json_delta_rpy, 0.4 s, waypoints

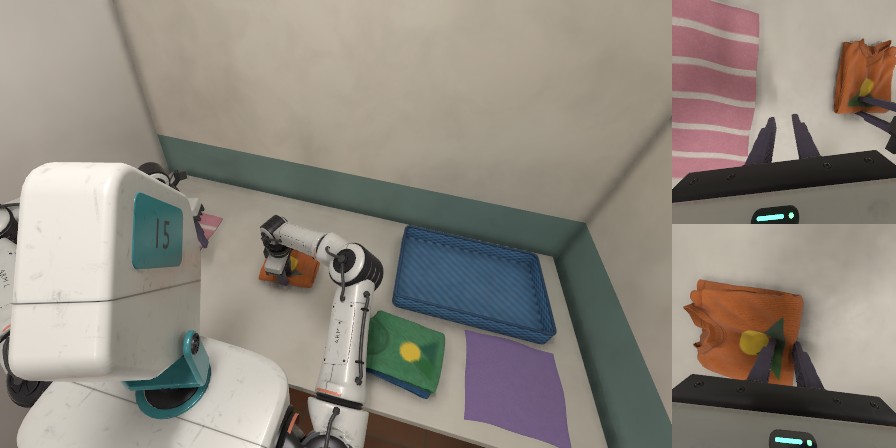R 542 23 19, 18 0 -98, -98 -4 -18, 32. L 499 279 132, 14 -14 -98, 26 -95 17, 30. Base. Camera -67 -245 887, 71 14 -69, 25 -96 7

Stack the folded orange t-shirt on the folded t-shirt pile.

{"right": {"position": {"x": 3.2, "y": 0.0, "z": -1.1}, "rotation": {"roll": -0.2, "pitch": -0.2, "yaw": -0.3}, "grip": 0.16}, "left": {"position": {"x": 0.2, "y": 0.1, "z": -0.2}, "rotation": {"roll": -0.1, "pitch": -0.1, "yaw": 0.1}}, "base": {"forward": -0.5, "left": -0.2, "turn_left": 0.0}}
